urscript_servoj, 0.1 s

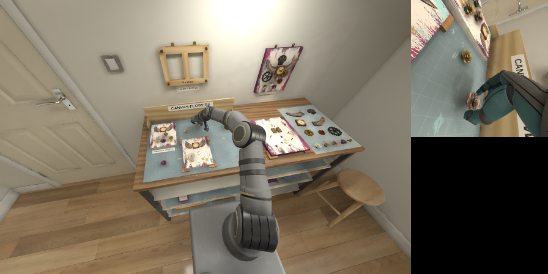R joints 17 60 34 65 -3 23 -76, 691 82 863, 39 -19 -90, 46 89 1, 23, tips 13 14 105, 13 63 106, 5 36 61. Torso joints 523. Base. Camera 18 145 1493, 65 -11 -75, -17 -99 0
servoj([0.2903, 1.0502, 0.5854, 1.1352, -0.0602, 0.3935, -1.3320])
rq_move(182)
set_thumb([0.013, 0.014, 0.105])
set_index([0.013, 0.063, 0.106])
set_middle([0.005, 0.036, 0.061])
set_torso([0.523])
set_base([0.000, 0.000, 0.0000])

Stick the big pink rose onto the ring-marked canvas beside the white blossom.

servoj([0.3686, 0.8818, 0.6283, 1.3686, -0.0374, 0.3417, -1.3188])
rq_move(192)
set_thumb([0.013, 0.016, 0.105])
set_index([0.013, 0.062, 0.105])
